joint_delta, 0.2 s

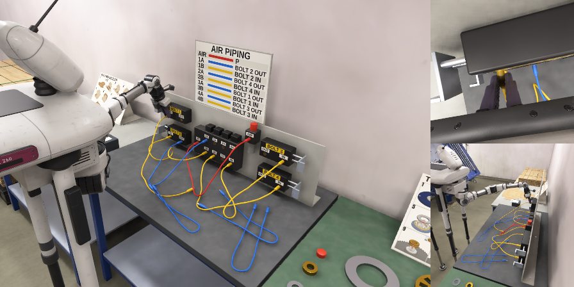R joints -56 98 80 47 -92 -78 9, 903 364 1054, 42 0 -91, 0 -100 0, 12. Torso joints 648. Base. Camera -150 -853 1705, 69 57 -46, 65 -76 4

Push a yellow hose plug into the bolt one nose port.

R496500499508500499497488
